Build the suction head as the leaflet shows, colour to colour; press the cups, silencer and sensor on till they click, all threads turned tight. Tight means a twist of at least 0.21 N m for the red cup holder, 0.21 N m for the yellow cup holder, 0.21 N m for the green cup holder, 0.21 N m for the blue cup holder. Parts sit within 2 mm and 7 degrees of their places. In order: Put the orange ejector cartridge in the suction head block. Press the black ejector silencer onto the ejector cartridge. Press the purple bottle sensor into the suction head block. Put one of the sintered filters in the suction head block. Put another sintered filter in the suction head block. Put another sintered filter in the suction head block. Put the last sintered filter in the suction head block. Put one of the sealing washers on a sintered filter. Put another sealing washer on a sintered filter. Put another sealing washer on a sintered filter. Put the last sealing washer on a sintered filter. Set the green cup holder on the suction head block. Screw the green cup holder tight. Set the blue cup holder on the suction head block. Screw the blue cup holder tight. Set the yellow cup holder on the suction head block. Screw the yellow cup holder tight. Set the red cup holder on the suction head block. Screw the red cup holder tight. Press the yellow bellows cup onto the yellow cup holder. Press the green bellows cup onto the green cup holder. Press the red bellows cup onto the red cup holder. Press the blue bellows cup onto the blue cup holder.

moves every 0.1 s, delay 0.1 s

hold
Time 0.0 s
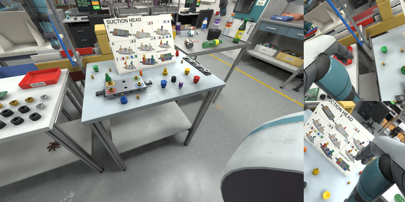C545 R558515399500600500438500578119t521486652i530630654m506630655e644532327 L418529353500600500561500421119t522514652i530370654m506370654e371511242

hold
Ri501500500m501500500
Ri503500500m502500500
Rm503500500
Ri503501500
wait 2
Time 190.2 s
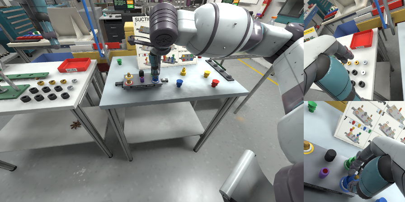C545 R506575374501600500504500600011t521542653i534573654m508572654e619534348 L418529353500600500561500421119t522514652i530370654m506370654e371510242

R500500500500492500500t500499500i500501500m500501500
R500500500500485500500t500496500i500504500m500505500
R500500500500472500500t500495500i500505500m500506500
R501500500499461500500t500497500i500503500
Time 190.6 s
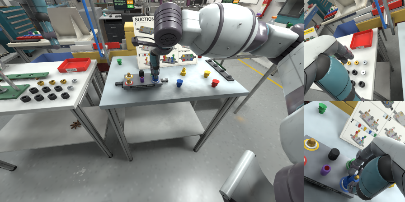C545 R505575374501600500483500598018t521538653i534577654m508577654e625535344 L418529353500600500561500421119t522514652i530370654m506370654e371510242

R502499501499455501500m500503500
R502499501499453502500
R501500501500454502500i500501500m501500500
R500500501500456502500t501500500m501500500
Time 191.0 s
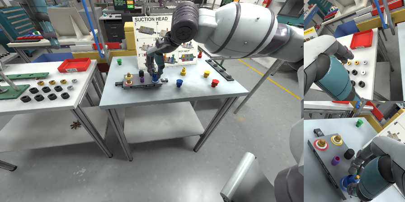C545 R506575374502600500428501570021t521537653i534578654m508579654e636536334 L418529353500600500561500421119t522514652i530370654m506370654e370510242

R500500502499457501500
R500499502499458501500
R500499502499458501500
R500500501499456501500
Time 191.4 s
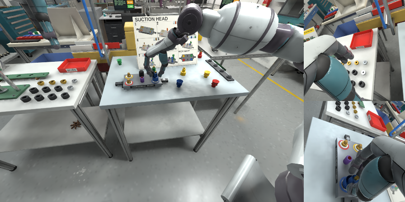C545 R506575374501600501402501518022t522537653i534579654m509579654e637536334 L418529353500600500561500421119t522514652i530370654m506370654e371510242

R500500501498455500500e480500519
R499501501498452500500
R498500501499449499500
R498501500499446499500e455501533
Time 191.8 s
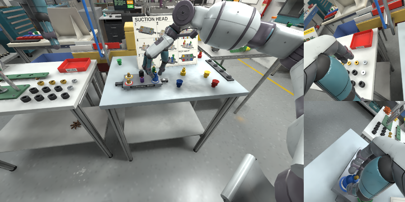C545 R506575375500600501411500455022t522537653i534579654m509579654e627537342 L418529353500600500561500421119t522514652i530370654m506370654e371510242

R498500500499445499500
R499499501499446498500
R499499500499450498500e451499527
R499500500499461498500
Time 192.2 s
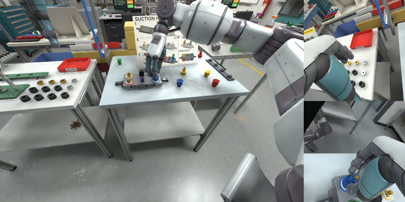C545 R506574374499600500463500407022t522537653i534579654m509579654e609537353 L418528353500600500561500421119t522514652i530370654m506370654e371510242

R499499499499479498500
R500500500500493498500
hold
hold
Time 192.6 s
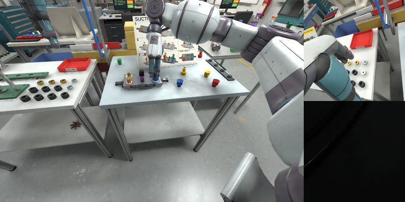C545 R505574375500600500481500402022t522537653i534579654m509579654e604536356 L418528353500600500561500421119t522514652i530370654m506370654e371510242

Rt500501500m500499500
Rt500504500i500496500m500495500
hold
Rt500504500m500495500
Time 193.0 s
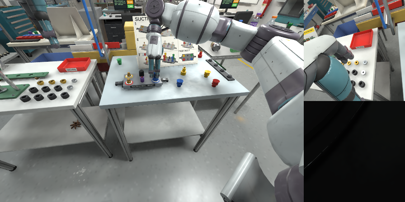C545 R505574375500600500481500402015t522540653i534576654m509575654e604536356 L418528353500600500561500421119t522514652i530370654m506370654e371510242

Rt500504500i500496500m500495500
Rt500499500i500496500
Ri500496500m500499500
Rt501510497i499497499m499496498
R500500500t502521494i498493497m499491496
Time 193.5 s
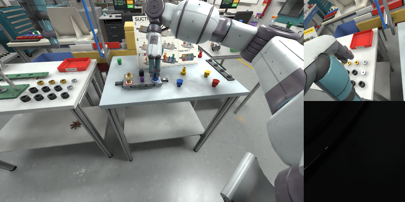C545 R505574374500600500481500402012t522540653i534573655m509572655e604536356 L418528353500600500561500421119t522514652i530370654m506370654e371510242

hold
R500500499500502500500i498492497
R500499499500516500500t502519494m500492496
R501499499500533500500t502520493i498491497
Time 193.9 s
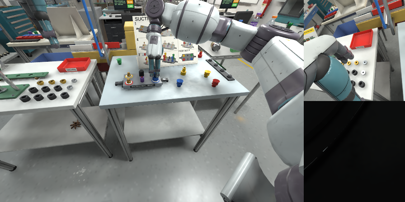C545 R505574374500600500479500402008t521543653i533573654m509570654e605536355 L418529353500600500561500421119t522514652i530370654m506370654e371510242

R502500499500547500500e545498476
R502500499501554501500t502519494
R502500498501557501500t501518494i499492497m499493497
R502500498500556502500t501517494m499493497
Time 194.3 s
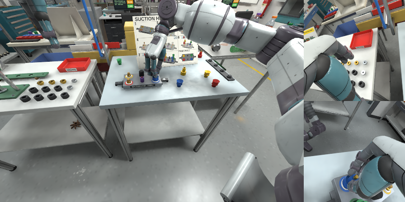C545 R506574375502600501424502434008t521543653i533573654m509570654e622536345 L418529353500600500561500421119t522514652i530370654m506370654e371510242

R501500498500552502500i499493497
R501500499500548502500t503516495
R500499498501545501500
R500499498501544501500t503517494i498492497
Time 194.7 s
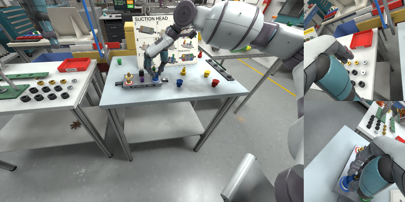C545 R506574374501600499400501499007t520544653i534573654m508570654e635536335 L418529353500600500561500421119t522514652i530370654m506370654e371510242

R499500498501543501500
R500499499501543501500
R499499499501543501500t503518494m500492496
R499500499501544501500i498491497
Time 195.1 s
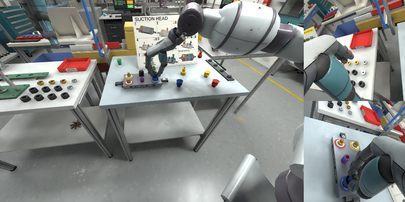C545 R506574374501600499416501555007t520544652i534573654m508570654e637536333 L418529353500600500561500421119t522514652i530370654m506370654e371510242

R499500499501546500500t504519494e483497517
R498499499501548500500
R498499499501549499500e463494531
R498500500501548499500
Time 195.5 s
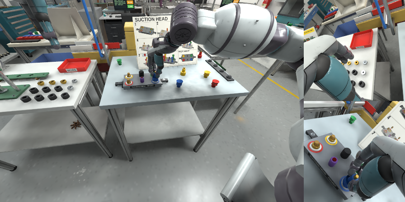C545 R506575374500600499465501594007t521544653i534573654m509571654e628536341 L418529353500600500561500421119t522514652i530370654m506370654e370511242

R498499500501538499500t503517494
R499499500501520499500
hold
hold
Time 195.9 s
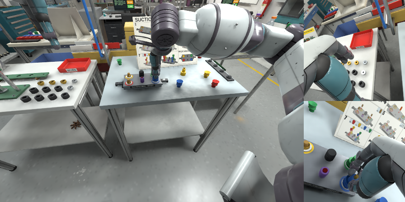C545 R506575374500600500507500600007t521544653i534573654m509571654e619535348 L418529353500600500561500421119t522514652i530370654m506370654e371510242

hold
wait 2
Rt502508498i499496499m500496499
R499499501500498500500t500501500i500499500m500499500
R499499501500497500500t500499500i500501500m500501500
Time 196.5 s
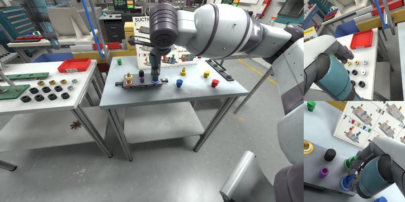C545 R506575374500600500506500600008t521544653i534574654m509571654e619535348 L418529353500600500561500421119t522514652i530370654m506370654e371510242

R500500500500496500500
R500500500500493500500t500500499i500501500m500502500
R500500500500488500500i500501500m500502500
R500500500500476500500t500496500i500505500m500505500
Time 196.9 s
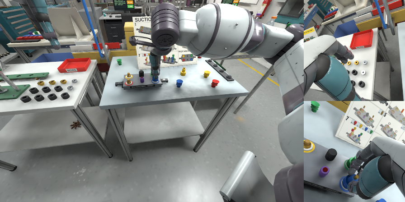C545 R506575374501600500498500600012t521541653i534575654m509573654e621535346 L418529353500600500561500421119t522514652i530370654m506370654e371510242

R501500500500464500500t500496500i500504500
R501500500500456501500i500502500m500504499
R502500501499453501500m500503500
R501499501499453501500t501499500
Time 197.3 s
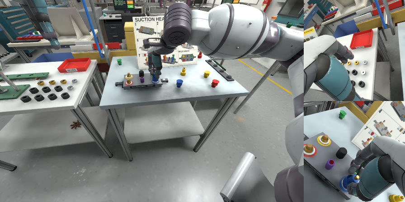C545 R505575374502600500451500587020t520538653i534578654m509577654e633536337 L418529353500600500561500421119t522514652i530370654m506370654e370511242

R501500501499455501500
R500500501499457502500i500501500
R501500502499458502500
R500500502499458501500
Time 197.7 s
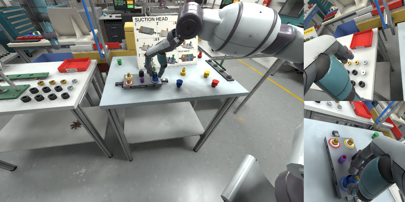C545 R506575374501600501410501543021t521537653i534579654m509579654e638536333 L418529353500600500561500421119t522514652i530370654m506370654e371511242

R500500501499457500500
R499501501498455500500e481500518 Le501500500
R499500501498453500500
R499500501498450500500
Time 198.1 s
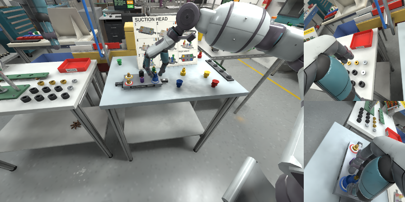C545 R506575374500600501401500484021t521537653i534579654m509579654e631536339 L418529353500600500561500421119t522514652i530370654m506370654e371510242

R499500500499447499500e459500531
R499501500499445499500
R498500500499445498500
R498500500499449498500e451500528
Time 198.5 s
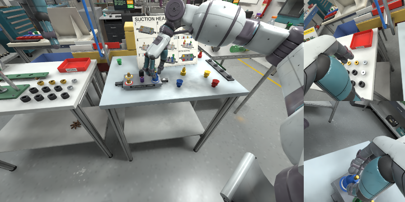C545 R506574374499600501437500423022t521537653i534579654m509579654e615537350 L418529353500600500561500421119t522514652i530370654m506370654e371510242

R498500500499457498500
R500499500499474498500
R500500499500489498500
hold
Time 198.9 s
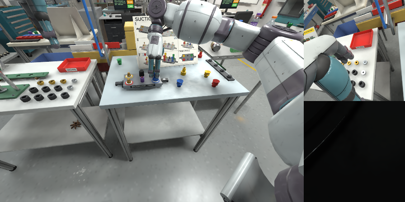C545 R506574375499600500481499402022t521537653i534579654m509579654e605536356 L418529353500600500561500421119t522514652i530370654m506370654e371510242

hold
R500500500t500499500i500501500
Rt500502500i500498500m500497500
Rt500503500i500496500m500496500
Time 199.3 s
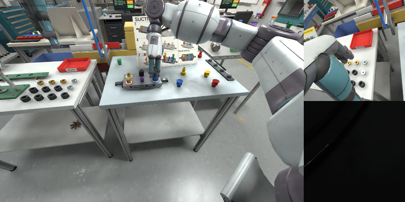C545 R505574374500600500482500402022t521537653i534579654m509579654e604536356 L418529353500600500561500421119t522514652i530370654m506370654e371510242

hold
Rt500503500i499496500m500496500
Rt500503500i499496500m500496500
Ri500496500m500496500
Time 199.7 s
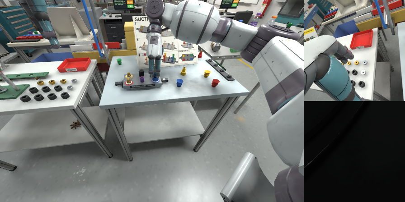C545 R505574374500600500482500402014t521540653i534575654m509574654e604536356 L418529353500600500561500421119t522514652i530370654m506370654e371510242

Rt500499500i500501500m500501500
Rt501512496i499496498m500496497
Rt502523492i498490496m500491495
Rt503530489i498486495m499487494
R500500500500511500500
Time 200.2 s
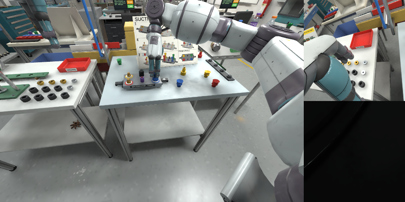C545 R505574375500600500482500402008t522543652i534572654m509571653e604536356 L418529353500600500561500421119t522514652i530370654m506370654e371510242

R500500500500528500500t503528489i498486495m499488495
R501500499500544500500i497486495e539498480
R502500499500553500500t504526490i497487495m500491496
R502501499501556501500t504524490i497488495
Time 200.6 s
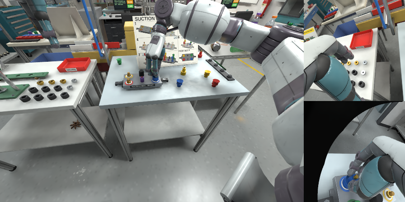C545 R506573375502600500436501423006t521544652i534571654m508569653e616535349 L418528353500600500561500421119t522514652i530370654m506370654e371510242

R501501499501557501500t504523492i497489496m500492497
R501501498501554501500t504520492i497490496m500493497
R501501499500549502500t504520493
R500501499500546502500t503518494i497491497m500494498
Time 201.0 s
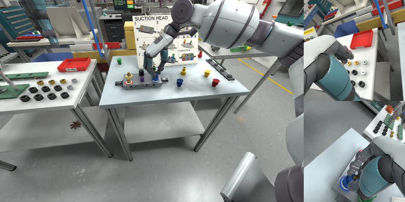C545 R506574374502600500401502486006t521544652i534572654m508569653e632536338 L418528353500600500561500421119t522514652i530370654m506370654e371510242

R500501498500544501500
R499501498501543501500
R499501499501543501500e508497493
R499501499501543501500t503518494m500495498
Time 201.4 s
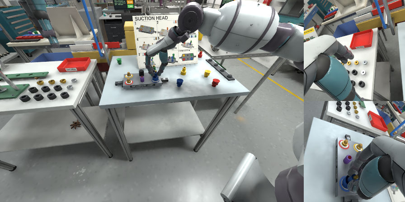C545 R506574374501600500411501545007t521544652i534572654m508569653e638536333 L418528353500600500561500421119t522514652i530370654m506370654e371510242

R499501499501543500500
R499501499501545500500
R498501500501547500500e475497523
R498501500501549500500
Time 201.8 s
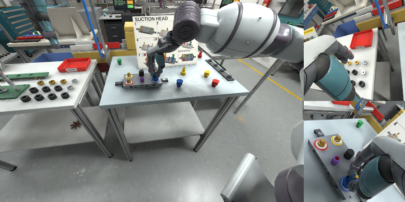C545 R506575374500600500453500588007t521544652i534572654m508569653e633535337 L418529353500600500561500421119t522514652i530370654m506370654e371510242

R498501500501549499500
R498501501500543499500e458496531
R499501501500526499500
hold
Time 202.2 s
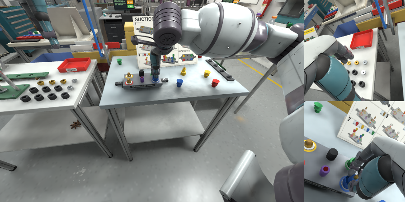C545 R506574374500600500506500600007t520544652i534572654m508569653e620534348 L418529353500600500561500421119t522514652i530370654m506370654e371510242

hold
hold
R500501501500499499500t504516495i498491497m500495498
R500501501500498500500t502507498i499496499m500498499
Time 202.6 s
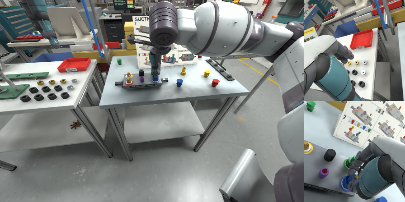C545 R506574374501600500507500600007t521544652i534572654m508569653e619534348 L418528353500600500561500421119t522514652i530370654m506370654e371510242

R500501501500497500500t500499500i500501500m500501500
R500501501500495500500
R500501501500493500500i500501500m500501500
R500501501500488500500t500500499i500501500m500502500
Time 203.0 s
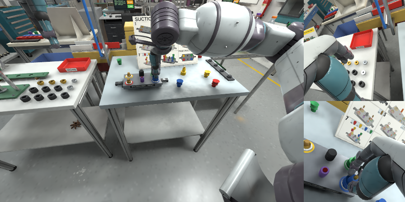C545 R506574374501600500500500600010t521541653i534574654m508570653e620534347 L418528353500600500561500421119t522514652i530370654m506370654e371510242

R500500500500476500500t500499500i500502500m500503500
R500500500500464500500t500497500i500505500m500505501
R501500500499456501500t500496500i500503500m500505501
R502500501499453501500t500497500m500503500
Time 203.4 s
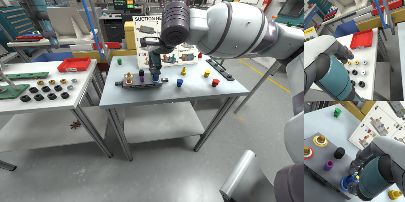C545 R506575374502600500458501591017t521539652i534578654m508575654e630535339 L418528353500600500561500421119t522514652i530370654m506370654e371510242

R501499501499454502500t500499500i500501500m500503500
R500499501499455502500m501502500
R500500501499457502500t501500501m501502501
R501499502499457501500
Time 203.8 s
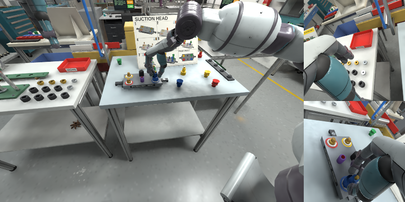C545 R506574374502600500413501549020t521537653i534578654m509578654e638536333 L418528353500600500561500421119t522514652i530370654m506370654e371510242

R501500501499458501500i500501500
R500500501499457501500m500501500e489498512
R499500501499455500500
R499499501499453500500
